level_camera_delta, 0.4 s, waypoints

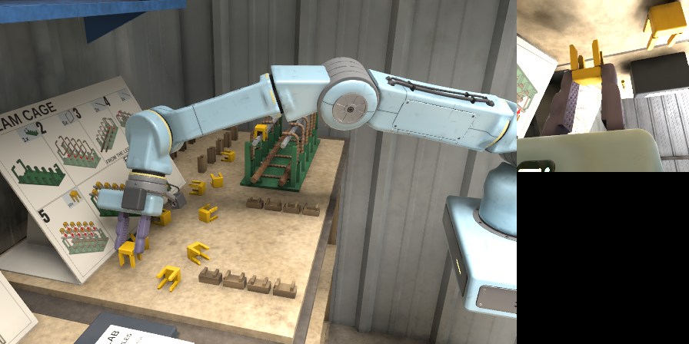R -202 395 614, -13 87 -48, 96 -1 -28, 25. Base. Camera 468, 0 39 92, 100 0 0

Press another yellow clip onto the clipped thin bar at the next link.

R561416624509554492475
